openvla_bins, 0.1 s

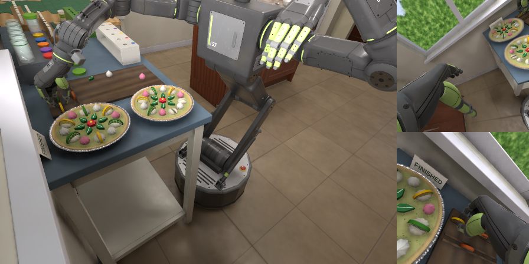R -458 -97 704, -8 73 68, -81 35 -47, 4, tips 15 33 124, 16 60 126, 6 44 74, -10 40 66, -21 39 60. L 193 -188 515, -8 73 68, 69 -45 57, 96, tips 15 12 123, 21 -106 124, 4 -106 125, -13 -107 122, -28 -104 102. Base. Camera 1339, 8 -73 -68

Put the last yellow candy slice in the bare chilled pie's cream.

128 128 128 128 128 128 0 128 130 128 129 124 128 128 128 128 128 128 128 128 128 128 128 128 128 128 128 128 255 128 128 128 128 128 128 128 128 128 128 128 128 128 128 128 128 128 128
